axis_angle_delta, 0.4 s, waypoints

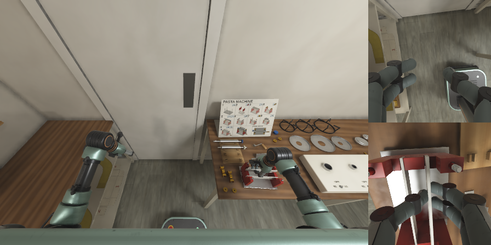R 408 -425 93, 9 -1 -100, 99 -6 9, 0, tips 0 -8 144, 12 7 146, -12 7 146. L 458 330 197, 24 0 -97, -16 -99 -4, 36, tips 0 27 146, 12 -26 147, -12 -26 147. Base. Head 0 49. Camera 131 0 844, 65 0 -76, 0 -100 0

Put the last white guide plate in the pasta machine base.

right position: 0.0 0.0 -0.5; rotation: -0.35 -0.78 0.51 0.1; thumb: 0.0 2.8 -1.8; index: 0.0 -2.2 -1.2; middle: 0.0 -2.2 -1.2
left position: 0.0 0.0 0.0; gripper: 3.6; thumb: 0.0 0.0 0.0; index: 0.0 -0.1 0.0; middle: 0.0 -0.1 0.0
base: 0.0 0.0 0.0
head: 0.1 0.0
